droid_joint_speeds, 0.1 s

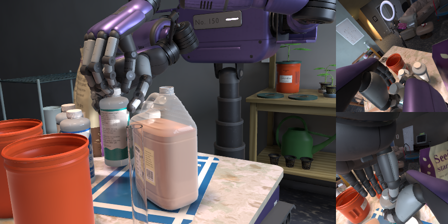R joints 86 -3 -89 79 26 -103 159, 927 104 227, 68 27 -68, 37 -93 0, 72, tips 26 33 217, 36 132 219, 7 131 219, -22 125 213, -48 129 191. L joints 95 25 -80 83 63 -74 47, 935 106 280, 0 -1 -100, -98 22 -1, 50, tips 26 -44 217, 37 -121 220, 7 -120 219, -22 -121 213, -48 -124 192. Torso joints 415. Camera 1529 767 386, -77 -60 -21, -61 79 -4

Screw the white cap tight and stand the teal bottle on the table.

[0.00, 0.00, 0.00, 0.00, 0.00, 0.00, 0.00, 0.66, 0.000, 0.000, 0.000, 0.000, 0.000, 0.000, 0.000, 0.000, 0.000, 0.000, 0.000, 0.000, 0.000, 0.000, 0.000, 0.06, -0.32, -0.10, -0.11, -0.45, -0.79, 1.46, 0.70, 0.000, 0.000, 0.000, 0.000, 0.000, 0.000, 0.000, 0.000, 0.000, 0.000, 0.000, 0.000, 0.000, 0.000, 0.000, 0.000]
